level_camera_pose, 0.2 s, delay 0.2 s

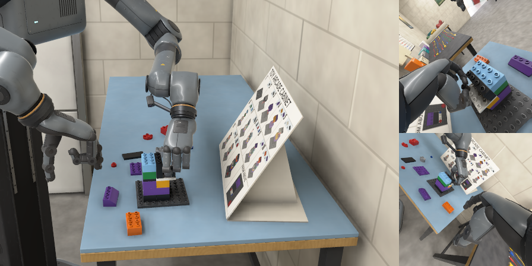R -230 424 809, 0 100 0, 90 0 44, 52, tips 17 0 124, 28 93 125, 6 44 75, -13 40 67. L -52 538 1013, -1 100 -4, 6 4 100, 4, tips 17 -30 107, 25 -56 109, 6 -45 63, -14 -43 56. Base. Camera 617, 1 39 92, 100 -2 0
R443606452500600500590500544052t500500500i500500500m500500500r500500500 L487635503499600496506504600004t500500500i500500500m500500500r500500500 B500500500

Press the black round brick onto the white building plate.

R443606452500600500590500544053t500499500 L487635503499600496506504600000t502493498i500508495
